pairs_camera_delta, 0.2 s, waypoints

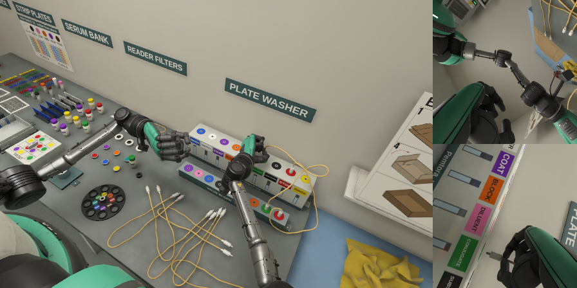R 172 22 828, 86 1 51, -34 -73 59, 0, tips 18 40 106, 19 55 109, 6 45 63, -10 43 56, -22 42 51. L -67 3 664, 100 -5 1, -4 -71 71, 6, tips 17 -32 106, 18 -62 108, 6 -44 74, -10 -40 66, -21 -39 59. Base. Camera 754, 7 -71 -70

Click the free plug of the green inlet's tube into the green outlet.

R: position x=+0 y=+4 z=+4 rotation rx=+0.3 ry=+0.0 rz=+0.0 thumb thumb_x=+3 thumb_y=+18 thumb_z=-12 index index_x=+4 index_y=-17 index_z=-12 ring ring_x=+0 ring_y=-1 ring_z=+0 little little_x=+1 little_y=-1 little_z=+0 | L: position x=-1 y=+0 z=+0 rotation rx=-0.3 ry=+0.3 rz=-0.3 grip=-1 thumb thumb_x=+0 thumb_y=+0 thumb_z=+0 index index_x=+0 index_y=+0 index_z=+0 middle middle_x=+0 middle_y=+0 middle_z=-1 ring ring_x=+0 ring_y=+0 ring_z=+0 little little_x=+0 little_y=+0 little_z=+0 | base forward=+0 left=+0 turn_left=+0.0
